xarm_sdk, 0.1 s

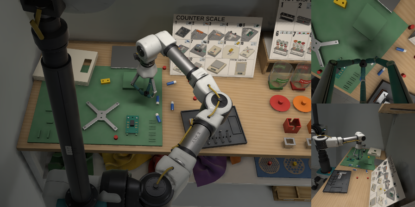R 646 -147 871, 1 0 -100, 16 -99 0, 18, tips 0 -15 197, 13 8 198, -15 8 198. Base. Camera -349 -181 2161, 59 -1 -81, 5 -100 5
arm.set_servo_cartesian([645.8, -147.1, 871.2, 179.8, -0.4, 9.4])
arm.set_gripper_position(88)
arm.move_thumb(0.0, -14.7, 197.4)
arm.move_index(12.6, 7.7, 198.2)
arm.move_middle(-14.6, 8.4, 198.4)
base.move(0.0, 0.0, 0.0)

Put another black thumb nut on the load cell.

arm.set_servo_cartesian([615.0, -219.6, 870.9, 180.0, 0.1, 35.4])
arm.set_gripper_position(87)
arm.move_thumb(0.0, 5.8, 189.6)
arm.move_index(-18.3, -7.2, 183.2)
arm.move_middle(18.1, -9.8, 181.5)
base.move(0.0, -0.1, 0.0)
